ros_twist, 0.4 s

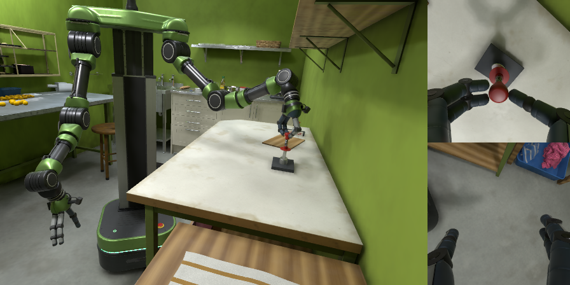R 563 -246 585, 29 20 -94, 95 -21 24, 126, tips 0 -75 146, 12 74 147, -12 74 147. L 641 613 982, -1 0 -100, 100 -4 -1, 26, tips 0 22 128, 12 -21 130, -12 -21 130. Base. Camera 1463 40 1236, -91 28 -30, 28 96 7

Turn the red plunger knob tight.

right_twist: {linear: {x: 0.000, y: 0.000, z: 0.000}, angular: {x: 0.00, y: 0.00, z: 0.00}}
right_gripper: {position: 0.126}
right_thumb: {thumb_x: 0.000, thumb_y: 0.000, thumb_z: 0.000}
right_index: {index_x: 0.000, index_y: 0.000, index_z: 0.000}
right_middle: {middle_x: 0.000, middle_y: 0.000, middle_z: 0.000}
left_twist: {linear: {x: 0.002, y: -0.001, z: 0.001}, angular: {x: 0.01, y: -0.01, z: 0.42}}
left_gripper: {position: 0.018}
left_thumb: {thumb_x: 0.000, thumb_y: -0.013, thumb_z: -0.004}
left_index: {index_x: 0.000, index_y: 0.012, index_z: -0.003}
left_middle: {middle_x: 0.000, middle_y: 0.011, middle_z: -0.002}
cmd_vel: {linear: {x: 0.000, y: 0.000}, angular: {z: 0.000}}
